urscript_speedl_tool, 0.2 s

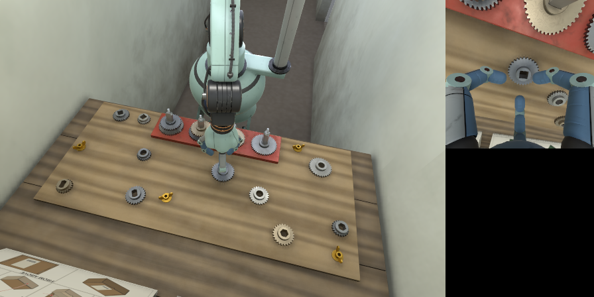R 16 653 443, 0 100 0, 90 0 -44, 46, tips 0 -31 132, 27 15 132, -26 15 132. Base. Camera 730, 3 81 59, 100 -3 0

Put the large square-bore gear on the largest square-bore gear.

speedl(in_tool([-0.022, 0.027, 0.101, 0.01, 0.00, -0.10]), a=5)
rq_move(172)
set_thumb([0.000, 0.000, 0.000])
set_index([0.000, 0.000, 0.000])
set_middle([0.000, 0.000, 0.000])
set_base([0.000, 0.000, 0.00])
